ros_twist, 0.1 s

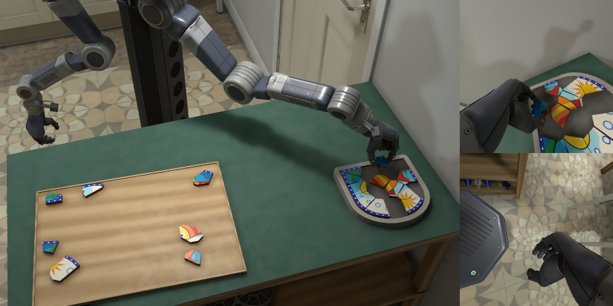R 171 -294 545, -56 0 -83, 83 0 -56, 32, tips 15 23 124, 21 70 125, 4 70 125, -12 70 122, -28 73 109. L 47 857 877, 13 16 -98, 78 -63 0, 18, tips 15 -24 124, 15 -70 125, 6 -44 63, -10 -43 56, -22 -42 51. Base. Camera 1100 989 1984, -59 -34 -74, -48 88 -2

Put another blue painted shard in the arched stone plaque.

right_twist: {linear: {x: 0.000, y: 0.000, z: 0.000}, angular: {x: 0.00, y: 0.00, z: 0.00}}
right_gripper: {position: 0.031}
right_thumb: {thumb_x: 0.000, thumb_y: 0.000, thumb_z: 0.000}
right_index: {index_x: 0.000, index_y: 0.000, index_z: 0.000}
right_middle: {middle_x: 0.000, middle_y: 0.000, middle_z: 0.000}
right_ring: {ring_x: 0.000, ring_y: 0.000, ring_z: 0.000}
right_little: {little_x: 0.000, little_y: 0.000, little_z: 0.000}
left_twist: {linear: {x: -0.003, y: 0.001, z: 0.001}, angular: {x: 0.00, y: 0.00, z: 0.00}}
left_gripper: {position: 0.003}
left_thumb: {thumb_x: 0.000, thumb_y: 0.034, thumb_z: 0.005}
left_index: {index_x: -0.006, index_y: -0.034, index_z: 0.006}
left_middle: {middle_x: 0.000, middle_y: 0.000, middle_z: 0.000}
left_ring: {ring_x: 0.000, ring_y: 0.000, ring_z: 0.000}
left_little: {little_x: 0.000, little_y: 0.000, little_z: 0.000}
cmd_vel: {linear: {x: 0.000, y: 0.000}, angular: {z: 0.00}}
